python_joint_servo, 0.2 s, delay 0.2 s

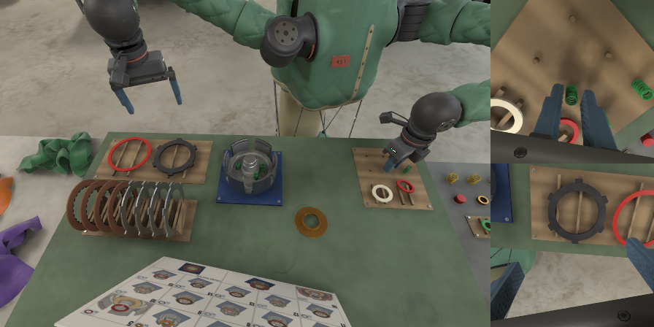R joints 54 130 -41 124 120 -93 5, 326 -666 231, 0 0 -100, 0 -100 0, 110. L joints 106 26 -99 123 -79 80 -73, 551 -56 31, 0 0 -100, -20 98 0, 20. Torso joints 476. Camera 839 -536 629, -56 10 -82, 24 97 -5
right.servo_j([0.937, 2.270, -0.708, 2.169, 2.086, -1.616, 0.086])
right.gripper.move(0.110)
left.servo_j([1.852, 0.446, -1.730, 2.146, -1.378, 1.402, -1.272])
left.gripper.move(0.020)
torso.move(0.476)

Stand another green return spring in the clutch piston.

left.gripper.move(0.000)
